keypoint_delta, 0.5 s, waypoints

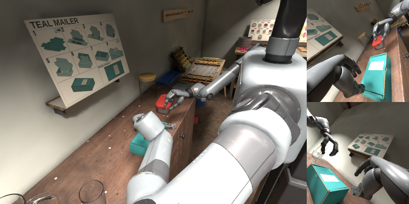R 67 492 817, -68 66 -32, -66 -74 -13, 16, tips 16 24 123, 26 69 125, 6 44 74, -13 40 67. L -57 476 576, -10 96 28, 28 29 -91, 30, tips 17 -24 124, 26 -70 125, 6 -70 124, -15 -71 121. Base. Camera 626, -2 49 87, 100 4 0

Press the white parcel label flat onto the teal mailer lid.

R504488511504505501497496500t500496500i500503500m500500499r500500500 L498484488502502493498497507t500504500i500496500m500496500r500497500 B500500500
